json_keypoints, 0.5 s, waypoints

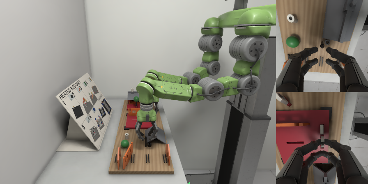R 486 -39 74, 0 0 -100, -100 3 0, 1, tips 18 -6 146, 18 11 147, -18 5 145, -18 -5 145. L 540 247 97, 0 0 -100, -100 -4 0, 21, tips 18 18 147, 18 -18 147, -18 -18 147, -18 19 146. Base. Camera 596 977 582, -2 -94 -33, -100 2 -1
{"right": {"points": [486.0, -38.4, 194.3, 496.2, -39.1, 74.2, 474.8, -38.5, 74.3], "thumb": [18.4, -6.5, 146.2], "index": [18.4, 11.0, 146.6], "middle": [-18.4, 4.9, 144.9], "ring": [-18.4, -4.9, 144.9]}, "left": {"points": [540.2, 246.8, 217.5, 519.8, 246.1, 97.5, 560.4, 247.9, 97.5], "thumb": [18.1, 18.3, 146.6], "index": [18.4, -18.4, 146.6], "middle": [-18.4, -18.3, 146.6], "ring": [-18.4, 18.7, 146.4]}, "base": [0.0, 0.0, 0.000]}

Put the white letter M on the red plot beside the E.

{"right": {"points": [490.0, -39.7, 182.6, 497.1, -40.1, 62.4, 477.1, -39.4, 62.9], "thumb": [18.4, 15.9, 132.8], "index": [18.4, -23.2, 125.9], "middle": [-18.4, -23.6, 126.3], "ring": [-18.4, 23.6, 126.3]}, "left": {"points": [540.3, 246.8, 217.4, 520.1, 246.0, 97.4, 560.3, 247.8, 97.4], "index": [18.4, -17.7, 146.6], "middle": [-18.4, -18.4, 146.5], "ring": [-18.4, 18.8, 146.3]}}
